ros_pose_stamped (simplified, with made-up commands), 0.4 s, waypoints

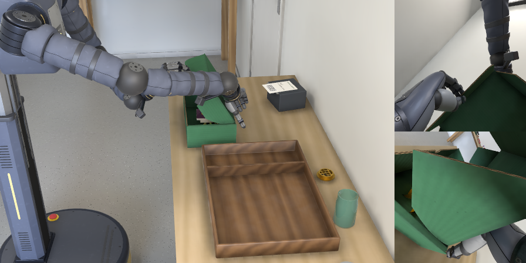R 702 -41 878, 41 4 -91, -10 100 0, 85, tips 14 -3 125, 21 96 126, 4 97 125, -13 97 121, -28 98 106. L 531 29 1001, 100 5 -2, -3 21 -98, 0, tips 16 -44 124, 21 -58 124, 5 -56 125, -12 -52 120, -27 -54 109. Base. Camera 537 -1646 1786, 1 86 -51, 100 -2 -2
right_pose: {position: {x: 0.7022, y: -0.0412, z: 0.8781}, orientation: {x: -0.048, y: 0.977, z: 0.012, w: 0.208}}
right_gripper: {position: 0.0851}
right_thumb: {thumb_x: 0.0145, thumb_y: -0.0035, thumb_z: 0.1246}
right_index: {index_x: 0.0207, index_y: 0.0964, index_z: 0.1255}
right_middle: {middle_x: 0.0037, middle_y: 0.0968, middle_z: 0.1250}
right_ring: {ring_x: -0.0128, ring_y: 0.0973, ring_z: 0.1212}
right_little: {little_x: -0.0278, little_y: 0.0976, little_z: 0.1058}
left_pose: {position: {x: 0.5305, y: 0.0286, z: 1.0006}, orientation: {x: -0.463, y: 0.544, z: -0.427, w: 0.554}}
left_gripper: {position: 0.0000}
left_thumb: {thumb_x: 0.0159, thumb_y: -0.0441, thumb_z: 0.1236}
left_index: {index_x: 0.0205, index_y: -0.0583, index_z: 0.1243}
left_middle: {middle_x: 0.0050, middle_y: -0.0564, middle_z: 0.1251}
left_ring: {ring_x: -0.0122, ring_y: -0.0524, ring_z: 0.1204}
left_little: {little_x: -0.0272, little_y: -0.0539, little_z: 0.1090}
base: {forward: 0.0000, left: 0.0000, turn_left: 0.000}

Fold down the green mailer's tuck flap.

right_pose: {position: {x: 0.7023, y: -0.0412, z: 0.8764}, orientation: {x: -0.050, y: 0.976, z: 0.010, w: 0.210}}
right_gripper: {position: 0.0849}
right_thumb: {thumb_x: 0.0145, thumb_y: -0.0029, thumb_z: 0.1243}
right_index: {index_x: 0.0222, index_y: 0.0969, index_z: 0.1255}
right_ring: {ring_x: -0.0128, ring_y: 0.0975, ring_z: 0.1212}
right_little: {little_x: -0.0278, little_y: 0.0970, little_z: 0.1055}
left_pose: {position: {x: 0.5350, y: 0.0295, z: 0.9906}, orientation: {x: -0.467, y: 0.547, z: -0.424, w: 0.551}}
left_thumb: {thumb_x: 0.0167, thumb_y: -0.0658, thumb_z: 0.1132}
left_index: {index_x: 0.0203, index_y: -0.0454, index_z: 0.1200}
left_middle: {middle_x: 0.0044, middle_y: -0.0471, middle_z: 0.1213}
left_ring: {ring_x: -0.0121, ring_y: -0.0520, ring_z: 0.1207}
left_little: {little_x: -0.0270, little_y: -0.0547, little_z: 0.1090}
base: {forward: 0.0002, left: 0.0000, turn_left: 0.000}
